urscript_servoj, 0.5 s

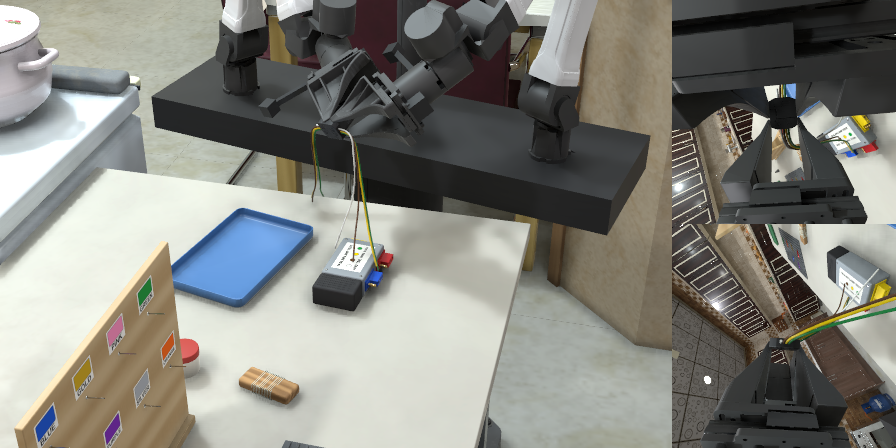R joints 64 8 142 -54 115 -55, 347 49 187, 78 62 -11, -40 36 -84, 32. L joints 24 -17 141 1 72 80, 352 71 194, 60 -59 -54, -40 36 -84, 32. Camera 1589 726 889, -75 -41 -53, -47 88 -2
servoj([1.1172, 0.1475, 2.4837, -0.9439, 2.0117, -0.9574]) # right
rq_move(146) # right
servoj([0.4112, -0.3009, 2.4575, 0.0157, 1.2625, 1.3941]) # left
rq_move(147) # left

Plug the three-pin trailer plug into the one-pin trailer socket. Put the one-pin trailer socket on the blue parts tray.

servoj([1.1172, 0.1475, 2.4837, -0.9431, 2.0111, -0.9518]) # right
rq_move(181) # right
servoj([0.4112, -0.3009, 2.4582, 0.0158, 1.2628, 1.3926]) # left
rq_move(181) # left
